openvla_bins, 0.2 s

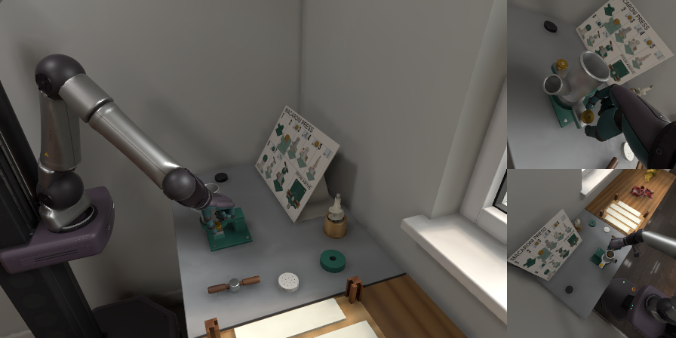R -105 163 924, 6 87 50, 61 -42 67, 17, tips 6 24 125, 24 68 126, 6 44 72, -10 41 64, -22 40 58. Base. Camera 700, -5 -86 -50

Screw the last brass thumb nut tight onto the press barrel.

128 128 128 128 128 128 15 127 132 127 130 124 127 128 128 128 128 128 128 128 128 128 128 128 128
